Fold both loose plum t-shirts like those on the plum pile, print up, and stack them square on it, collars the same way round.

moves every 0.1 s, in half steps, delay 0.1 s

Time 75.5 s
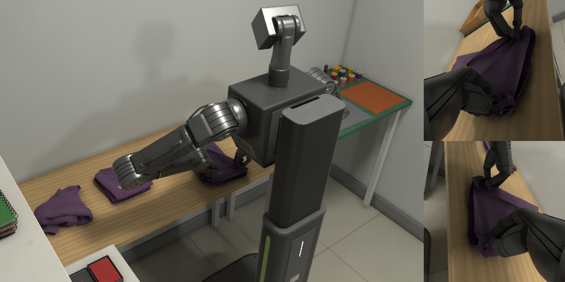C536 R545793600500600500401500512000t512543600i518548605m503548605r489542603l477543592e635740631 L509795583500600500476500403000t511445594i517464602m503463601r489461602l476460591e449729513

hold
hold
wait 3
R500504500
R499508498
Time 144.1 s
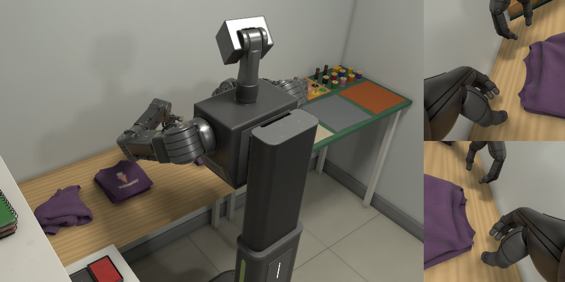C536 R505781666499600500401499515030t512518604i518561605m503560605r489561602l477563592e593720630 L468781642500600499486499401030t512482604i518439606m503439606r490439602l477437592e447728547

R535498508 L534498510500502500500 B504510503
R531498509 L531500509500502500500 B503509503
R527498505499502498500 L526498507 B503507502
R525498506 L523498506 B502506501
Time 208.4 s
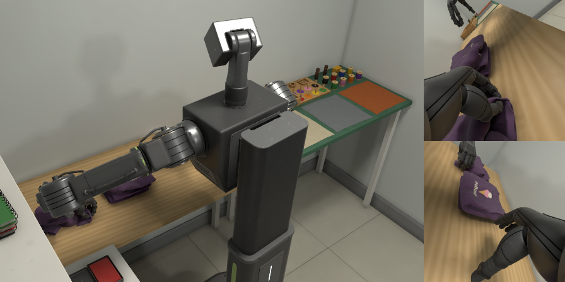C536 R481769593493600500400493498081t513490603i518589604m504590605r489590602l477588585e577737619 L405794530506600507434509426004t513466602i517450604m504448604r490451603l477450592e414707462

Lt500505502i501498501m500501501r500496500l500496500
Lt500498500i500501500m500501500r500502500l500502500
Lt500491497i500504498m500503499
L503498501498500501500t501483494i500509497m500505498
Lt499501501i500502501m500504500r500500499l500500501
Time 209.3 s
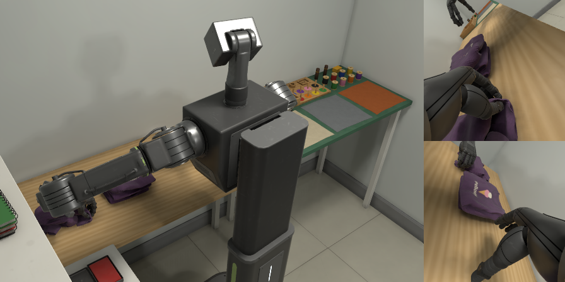C536 R481769593493600500400493498081t513490603i518589604m504590605r489590602l477588585e577737619 L405794530506600506433508426002t513466603i517452605m504451605r490453602l477452592e414706462

Lt502484493
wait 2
Lt502484493
R502496499 L504496498
R502488499e497486504 L504488498i500511496e499488503
R502474499e497474504 L502474499e499476503
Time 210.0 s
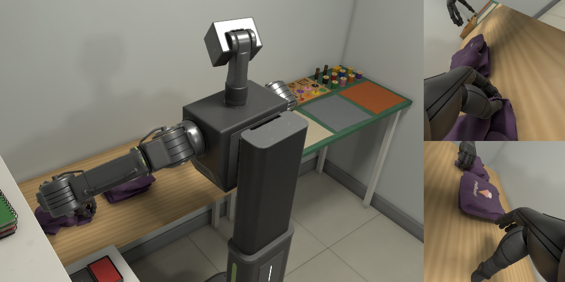C536 R481769593493600500400493498081t513490603i518589604m504590605r489590602l477588585e577737619 L405794530506600506433508426000t513464603i517452605m503452604r489456602l477455591e414706462

R503460501e499458503 L502458499e497460504
R504446500e499448503 L502444499r500501500e498450501
R504432500e495442504 L502432499e499440498
R504434498e495442504 L502432499e499442498
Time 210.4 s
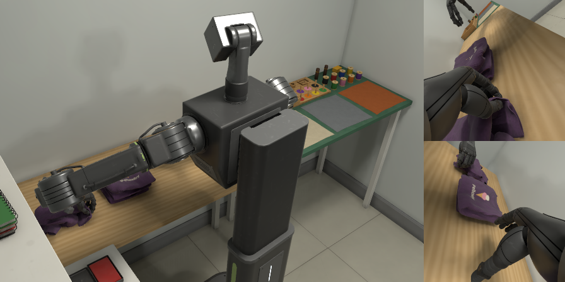C536 R481763593493600500400493498081t513490603i518589604m504590605r489590602l477588585e577732619 L405788530506600506433508426000t513464603i518452605m503452604r489456602l477455591e414701462

R502440499e496446502 L502440499t502484493e500446500
R502444499e497446499 L503444501e501448502
R503444501e497444499 L503444501e499446503
R503444501e499444498 L503444501e499446503
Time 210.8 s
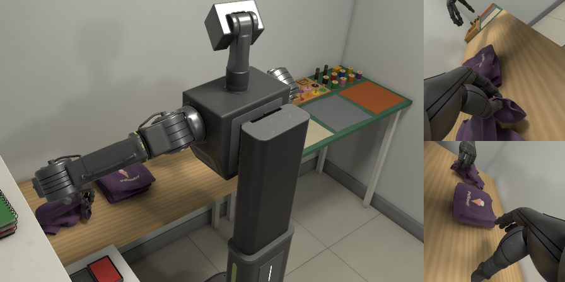C536 R481753593493600500400493498081t513490603i518589604m504590605r489590602l477588585e577723620 L405779530506600506434508426000t513464603i518452605m503452604r489456602l477455591e414692462

R503444501e498444501 L504442500e499446503
R502446499e497446499 L504444500e499448503
R502444499e498446501 L502444499e499446503
R502446499e497446499 L502446499e499448503
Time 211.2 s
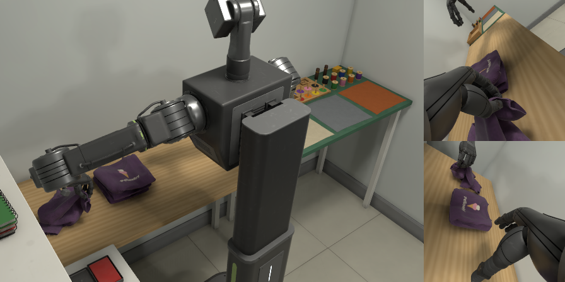C536 R481745593493600500400493498081t513490603i518589604m504590605r489590602l477588585e577715620 L405770530506600506433508426000t513464603i518452605m503452604r489456602l477455591e414683462

R503444501e498444501 L502442499e499446503
R503444501e500444500 L503444501e499448503
R504444500e500444500 L503442501e499446503
R504444498e500444500 L504444500e499446503
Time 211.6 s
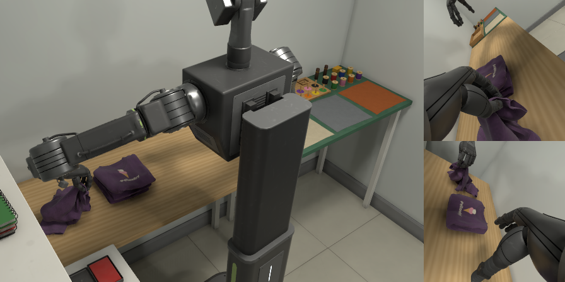C536 R481736593493600500400493498081t513490603i518589604m504590605r489590602l477588585e577706620 L405761530506600506433508426000t513464603i518452605m503452604r489456602l477455591e414675462

R504444498e499444498 L504444498e499446503
R502448499e499444498 L502448499e500448504
R502456499e500448496 L502456499e499452507
R503470501e501462497 L502468499e499466507
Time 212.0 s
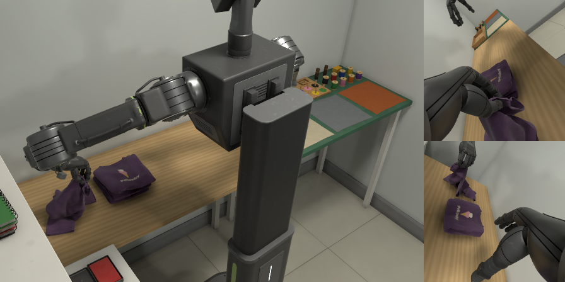C536 R481728593493600500400493498081t513490603i518589604m504590605r489590602l477588585e577697620 L405753530506600506433508426000t513464603i518452605m503452604r489456602l477455591e414666462

R504484500
hold
hold
hold
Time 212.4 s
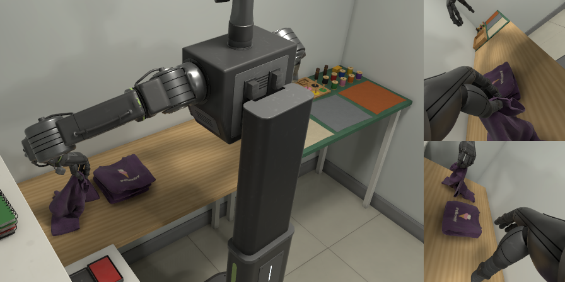C536 R481724593493600500400493498081t513490603i518589604m504590605r489590602l477588585e577693619 L405749530506600506433508426000t513464603i518452605m503452604r489456602l477455591e414662462

hold
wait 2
R502498499e498510492
Re499532471
Re500552451
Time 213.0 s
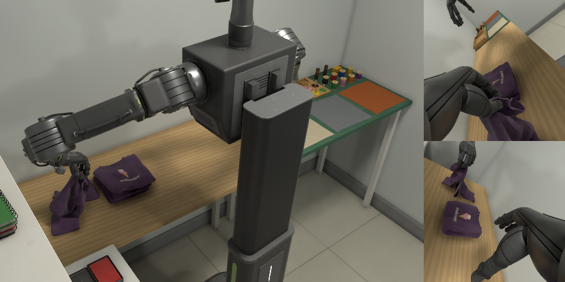C536 R481724593493600500400493498081t513490603i518589604m504590605r489590602l477588585e577693619 L405749530506600506433508426000t513464603i518452605m503452604r489456602l477455591e414662462

Re499566434
Re496568424
R512498507501498502500 L496480500502498499500
R523496515501498506500 L484456499505496497500
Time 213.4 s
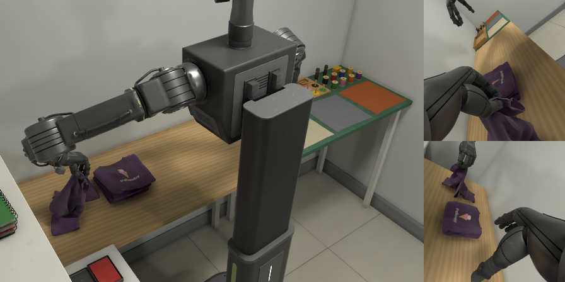C536 R481724593493600500400493498081t513490603i518589604m504590605r489590602l477588585e577702610 L405749530506600506433508426000t513464603i518452605m503452604r489456602l477455591e414662462

R535494525500496509500 L472432498506494495500
R540492532500494513500 L466416499508492494500
R543492534498492514500 L462404501510490493500m500505498
R544490536499492516500 L461396501512488492500
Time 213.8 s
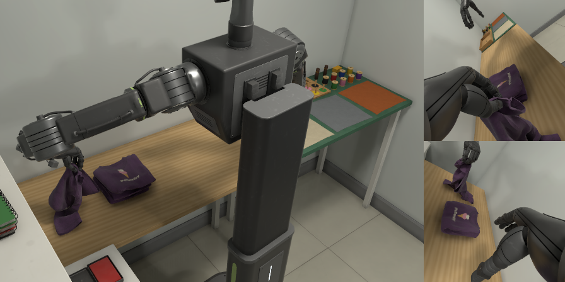C536 R485723597488599500401488496081t513490603i518589604m504590605r489590602l477588585e584702608 L400739530508599510436513424000t513464603i518452605m503452604r489456602l477455591e415659460

R543490539499492516500 L461390501512488492500
R543490539497492517500 L463384502513488489500
R542490540498494519500 L467380505513486489500
R537488540497494521500e563450502 L471376510514486491500
